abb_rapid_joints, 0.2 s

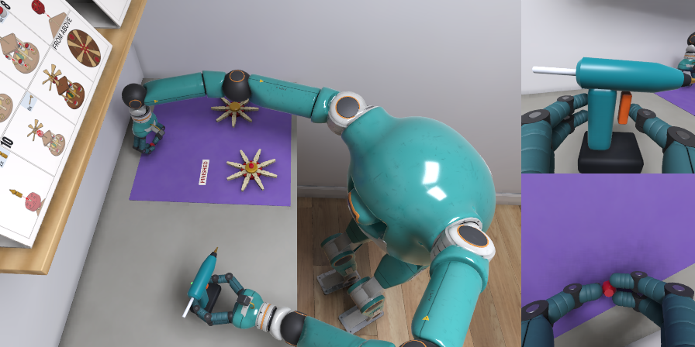R joints 101 72 -73 36 -84 89 136, 607 -553 6, 1 -1 -100, 85 52 0, 9, tips 0 -15 129, 12 10 130, -12 12 131. L joints 133 61 -130 111 -53 -42 -109, 630 28 116, 67 -74 -8, -74 -67 -1, 46, tips 0 33 146, 12 -30 147, -12 -31 146. Torso joints 381. Base. Camera 633 372 1067, -24 -52 -82, -90 43 -1
T_ROB_R: MoveAbsJ [100.8,72.1,-72.9,36.4,-84.1,88.9,136.3], vmax, fine, tool0;
T_ROB_R: g_MoveTo 8.7;
T_ROB_R: Set_thumb [0.0,-15.0,129.3];
T_ROB_R: Set_index [11.5,9.8,130.4];
T_ROB_R: Set_middle [-11.5,11.8,130.9];
T_ROB_L: MoveAbsJ [133.5,61.0,-130.1,111.0,-53.5,-42.3,-109.2], vmax, fine, tool0;
T_ROB_L: g_MoveTo 46.0;
T_ROB_L: Set_thumb [0.0,32.5,145.9];
T_ROB_L: Set_index [11.5,-30.3,146.8];
T_ROB_L: Set_middle [-11.5,-30.8,146.5];
Set_torso [381.1];
Set_base [0.0,0.0,0.0];

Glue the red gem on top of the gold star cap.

T_ROB_R: MoveAbsJ [101.0,72.2,-72.9,36.4,-84.2,89.1,136.3], vmax, fine, tool0;
T_ROB_R: g_MoveTo 5.6;
T_ROB_R: Set_thumb [0.0,-13.7,128.7];
T_ROB_R: Set_index [11.5,9.5,129.7];
T_ROB_R: Set_middle [-11.5,9.6,130.0];
T_ROB_L: g_MoveTo 30.7;
T_ROB_L: Set_thumb [0.0,27.0,144.9];
T_ROB_L: Set_index [11.5,-25.5,146.4];
T_ROB_L: Set_middle [-11.5,-26.5,145.6];
